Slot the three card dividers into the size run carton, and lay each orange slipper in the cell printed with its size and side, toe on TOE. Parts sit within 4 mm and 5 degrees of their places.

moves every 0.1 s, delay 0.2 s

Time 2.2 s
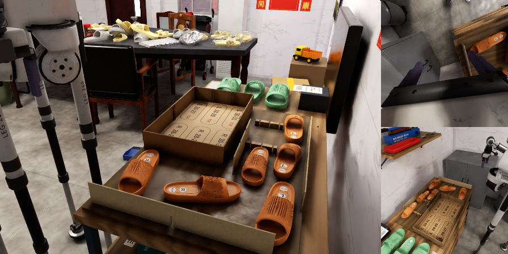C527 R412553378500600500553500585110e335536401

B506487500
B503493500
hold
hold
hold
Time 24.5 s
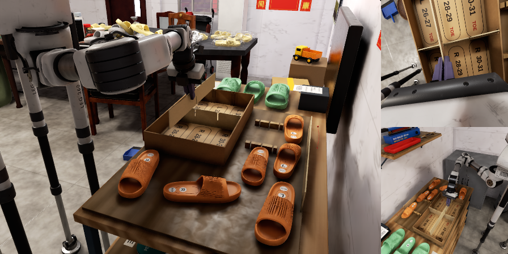C527 R498592490515592536593500462002e465534381

hold
R500500498
R499500496501500500500
R498500494
R499501495
R500503497
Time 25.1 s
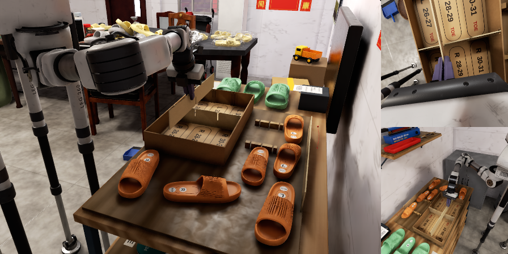C527 R497592489515592536593500462002e465534381

R500505499500500501500
R500506500
R500506501
R500504501
R501503502
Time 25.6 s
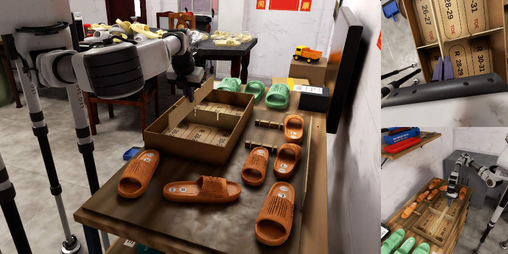C527 R497594488514592536593501462002e464536380

R502502503
R502503504
R500504502
R500506500
R500506499501500499500
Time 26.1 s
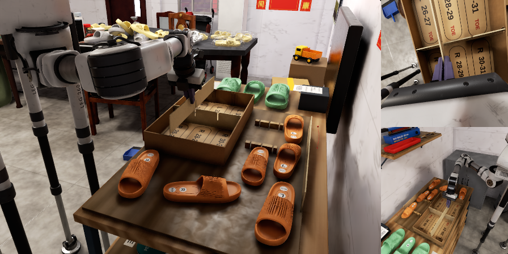C527 R498596489514592536593501462002e465536381

R500506500
R499506500
R500506500
R500506499
R500506499
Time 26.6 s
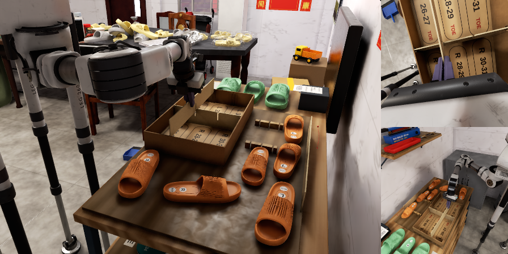C527 R497599489515592537593500462002e465538381

R500506500
R500506500
R500507500501500500500
R500507499
R500506499
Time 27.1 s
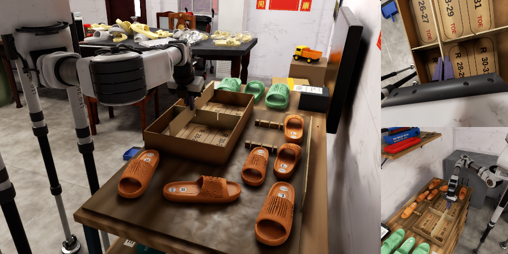C527 R497602489515592537593500462002e465539380

R500506500
R500506500
R500506500
R500506500
R500506500
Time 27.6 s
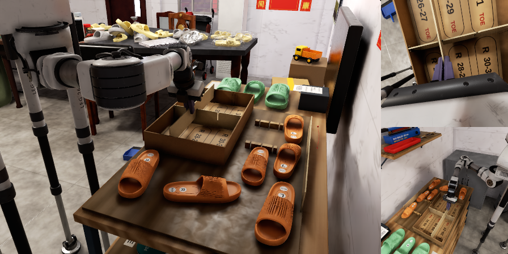C527 R497605489515591538593501462002e465542380

R500506500
R500506500
R500507500
R500506500
R500506500
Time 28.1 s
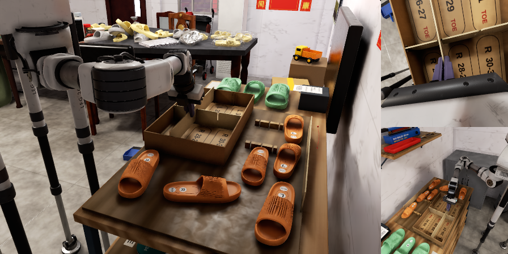C527 R497608489515591538593501462002e466543380

R500506500
R500506499
R500504499
hold
hold
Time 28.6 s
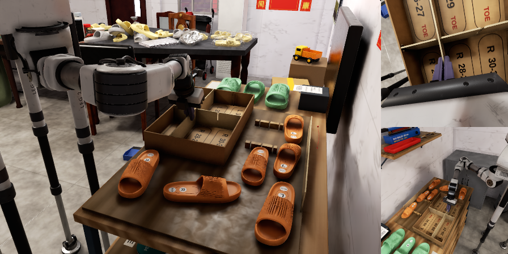C527 R497611489515591538593501462002e466545380

R500500500500500500510
hold
hold
hold
hold
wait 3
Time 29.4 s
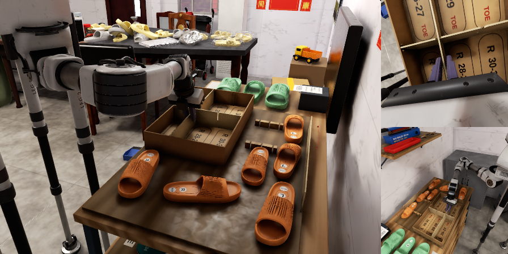C527 R497611489515591538592501462012e466545380

R500489500500500500504
R501476499
R509467493
R518466486
R530475477501500499500
R537486470502500499500
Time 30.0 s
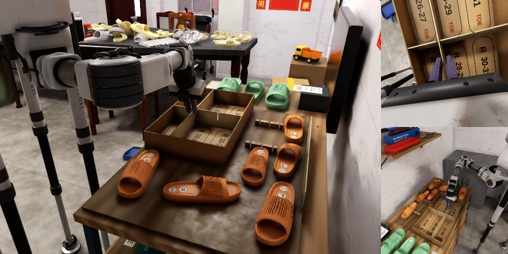C527 R500602487515591538592501462016e464541379

R541495466
R542498466502500499500
R542500466502500499500
R542500466502500499500
R542500466502500499500
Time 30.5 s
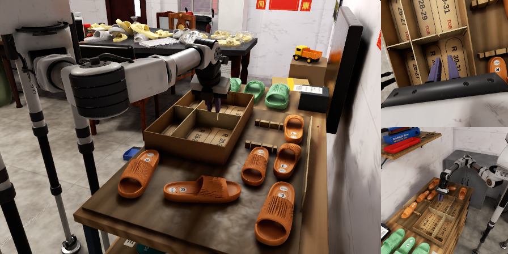C527 R517596473516590541593500462016e458543374

R542499466502500499500
R542499467502500499500
R542500467502501498500
R541500467502501498500
R541500466502500498500
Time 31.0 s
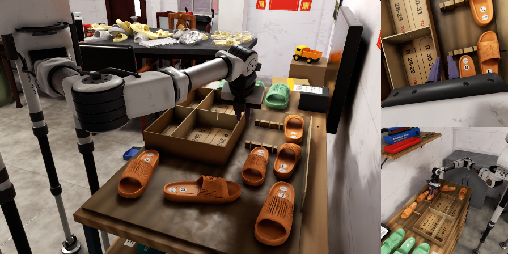C527 R540596455517588545593501462016e458549373

R542499466502500499500
R542499467502500499500
R542500467502500499500
R541501467502500498500
R540502468
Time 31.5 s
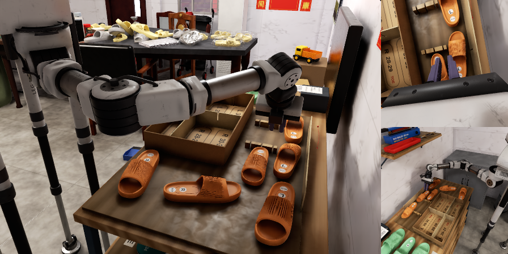C527 R561596438519586548593501462016e464553378

R538504470501501499500
R529506477501501499500
R519508485
R509505493
R504502498
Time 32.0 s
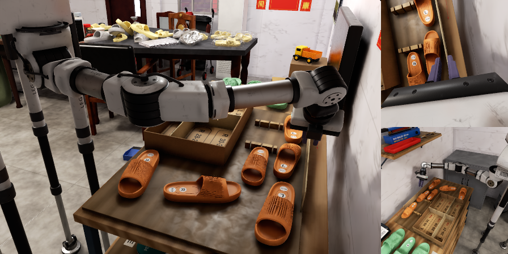C527 R579598423520584551592500462016e476554391

hold
hold
hold
R496500492498500501500
R493500484497500501500
R492500480497500501500
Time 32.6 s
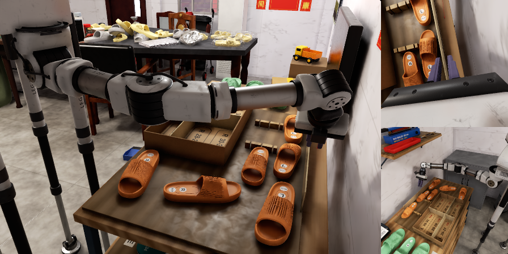C527 R580599422521584550592500462016e478555393

R493500484497500501500
R496500491
R498500497499500501500
hold
hold
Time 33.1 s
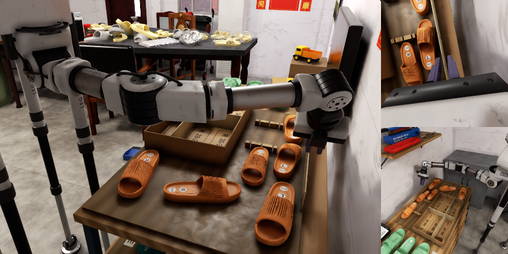C527 R577599415520587546592499462016e476553390

hold
R496500490499500500500
R492501480498500501500
R487501467497501501500
R484501461496501502500
R481501455495501502500
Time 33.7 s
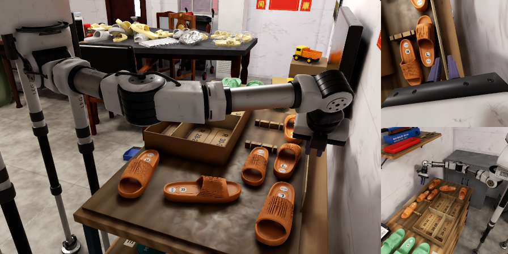C527 R575600411519587545592500462016e475553389

R481501457495501502500
R485501466496500502500
R490500478
R496500490499500501500
hold
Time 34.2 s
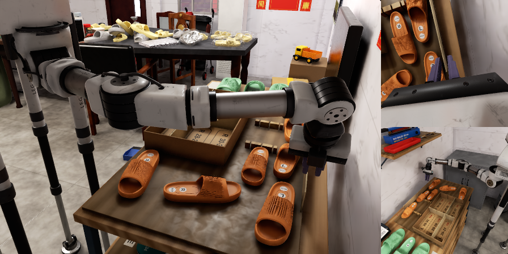C527 R567600391517591538592500460016e468551382

R500500500
hold
hold
R504500510501500499500
R510500521502500499500
R515501534504499498500
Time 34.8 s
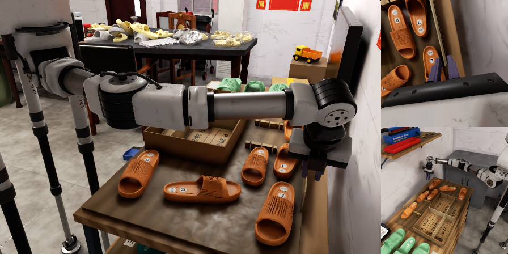C527 R566600389516591537592500460016e468551381

R519501541505499498500
R520501546506499498500
R521500546506500497500
R519500544505500497500
R518500540505500498500
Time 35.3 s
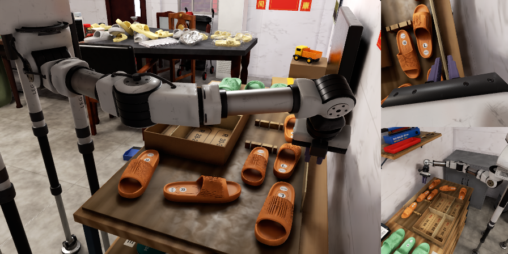C527 R574600407518588545592500461016e473553387

R514500532504499499500
R510501522503500499500
R505500511501500499500
hold
hold
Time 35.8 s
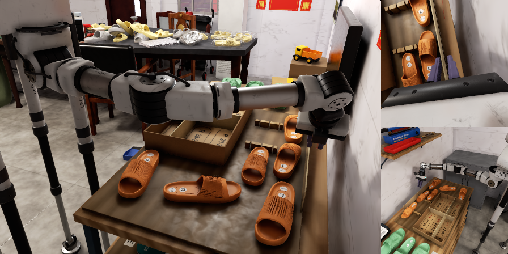C527 R582600424521584550592500462016e479555395

R500500500
hold
R498503503
R494509507
R493513508
R495514504
R498515501
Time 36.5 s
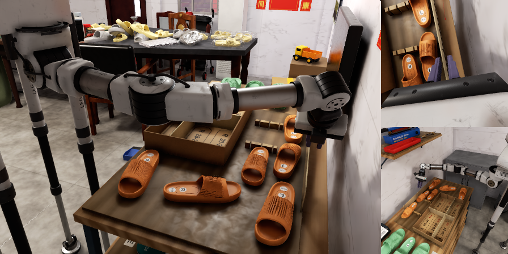C527 R581602425521584550592500462016e479556394

R500516499
R501515500
R500513500
R500510500
R500507500
